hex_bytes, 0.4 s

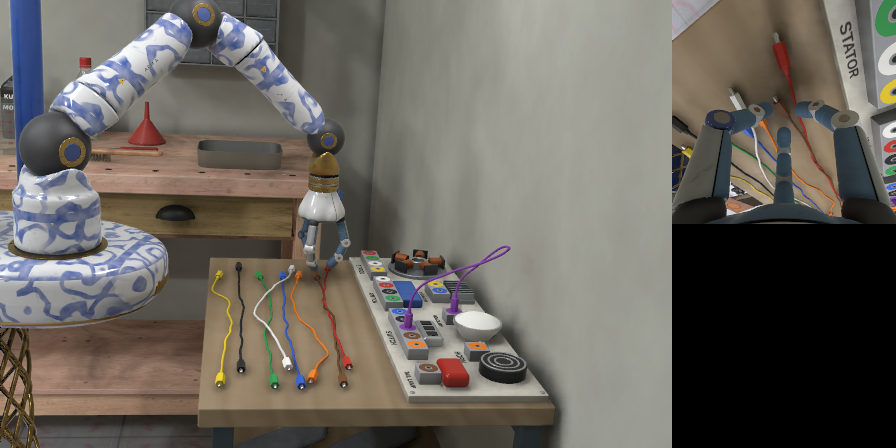R -3 524 1577, 0 100 0, 63 0 -77, 30, tips 0 -23 147, 20 12 147, -20 12 146. Base. Camera 562, 2 27 96, 100 -6 0

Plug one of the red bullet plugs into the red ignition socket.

7A07C58D57E47FD7E3D8B80083F7E47C27DC7E683B7D87E6800800800
